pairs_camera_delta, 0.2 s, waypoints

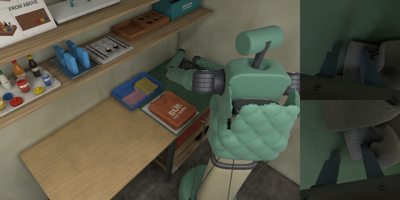R 452 -237 2249, 3 68 74, 55 -62 55, 36. L 319 -325 2340, 5 68 73, 79 -47 39, 33. Base. Camera 1440, 0 -71 -71

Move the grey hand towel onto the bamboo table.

R: position x=+0 y=+0 z=+0 | L: position x=+2 y=-1 z=+0 | base forward=+0 left=+0 turn_left=+0.0
